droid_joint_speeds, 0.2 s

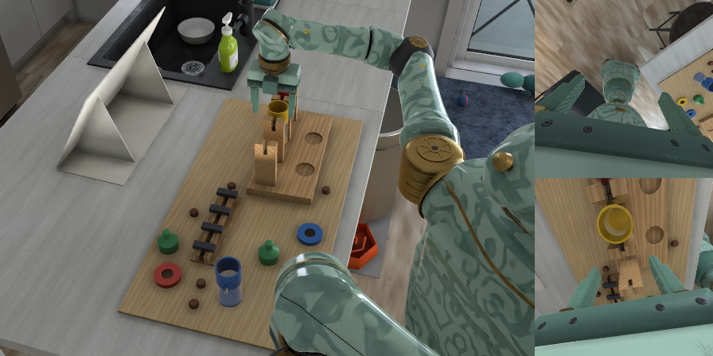R joints 91 122 -77 98 -130 123 -120, 161 -665 1117, 0 -1 -100, -81 58 0, 72. L joints 135 15 -101 81 -92 119 -156, 435 49 1298, 0 0 -100, 0 -100 0, 110. Torso joints 383. Base. Camera 599 312 1983, -28 -64 -71, -92 40 0

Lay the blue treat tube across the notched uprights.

[0.29, -0.16, -0.20, 0.60, -0.07, 0.09, 0.63, 0.34, 0.00, 0.00, 0.00, 0.01, 0.00, -0.01, 0.01, 0.00, 0.003, 0.000, 0.000, 0.00]
